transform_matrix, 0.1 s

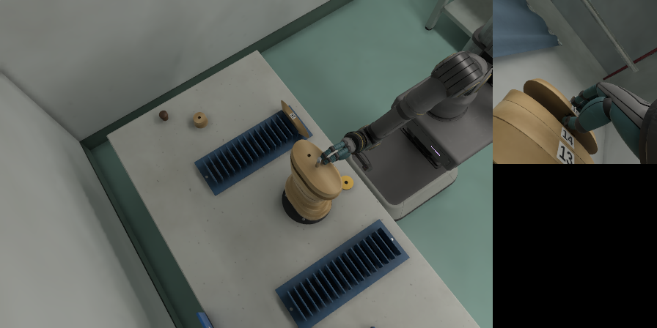R 564 -4 322, 100 -2 -1, 1 4 100, 13, tips 14 27 104, 18 53 105, 3 52 106. Base. Camera 895 234 1302, -15 -33 -93, -84 54 -6
matrix: 0.021 0.009 1.000 0.564 0.999 0.044 -0.021 -0.004 -0.044 0.999 -0.008 0.322; gripper: 0.013; thumb: 0.014 0.027 0.104; index: 0.018 0.053 0.105; middle: 0.003 0.052 0.106
base: 0.000 0.000 0.000

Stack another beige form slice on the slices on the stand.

matrix: 0.016 0.012 1.000 0.564 0.999 0.043 -0.017 -0.003 -0.043 0.999 -0.012 0.318; gripper: 0.014; thumb: 0.014 0.026 0.104; middle: 0.003 0.053 0.105
